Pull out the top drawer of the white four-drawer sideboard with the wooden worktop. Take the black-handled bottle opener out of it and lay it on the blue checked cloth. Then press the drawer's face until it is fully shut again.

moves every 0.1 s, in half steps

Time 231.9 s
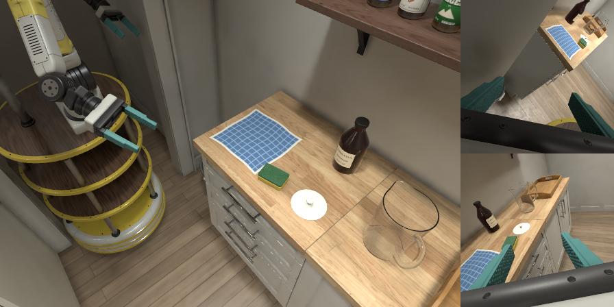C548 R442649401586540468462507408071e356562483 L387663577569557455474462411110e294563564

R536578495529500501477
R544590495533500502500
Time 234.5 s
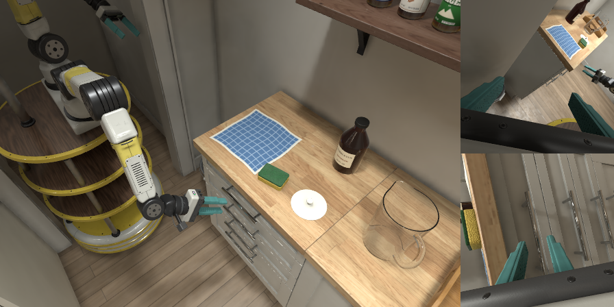C548 R490736401582550529459585467034e412627420 L387663577569557456474462411110e294563564

R559532526
R553528521
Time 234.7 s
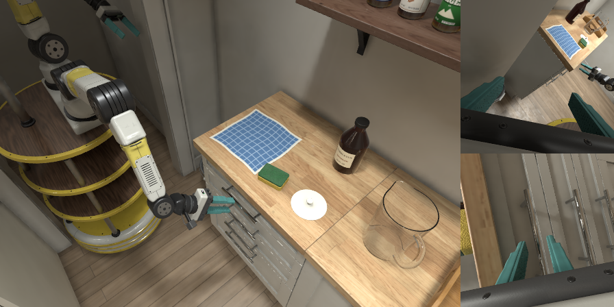C548 R499741404582550528459585467034e415631422 L387663577569557455474462411110e294563564

R546524519
R535520516
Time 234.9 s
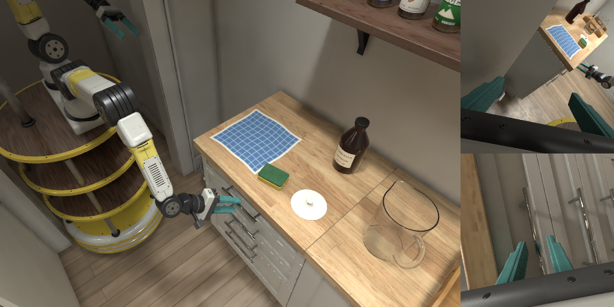C548 R504744406582550528459585467034e418634423 L387663577569557455474462411110e294563564

R525514510
R516510506
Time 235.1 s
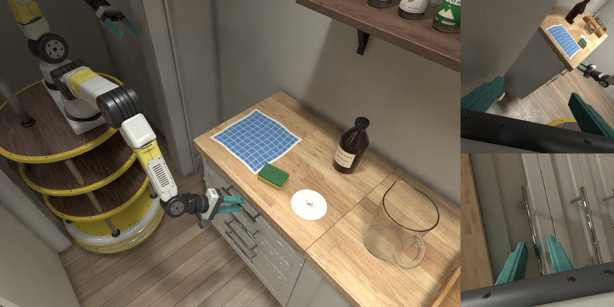C548 R507745407582550528459585467034e419637423 L387663577569557455474462411110e294563564

R509504504
hold
